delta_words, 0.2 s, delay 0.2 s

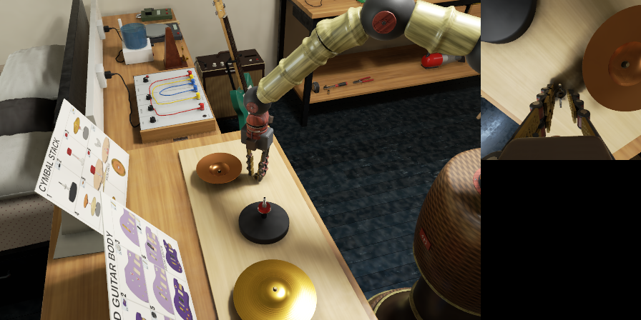R 38 884 957, 0 100 0, -89 0 45, 26. Base. Camera 921, -1 66 75, 100 2 0

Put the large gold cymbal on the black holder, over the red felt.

R right 18 up 35 near 32 tipaway 3 ccw 2 tipleft 6 open 37 B500500500
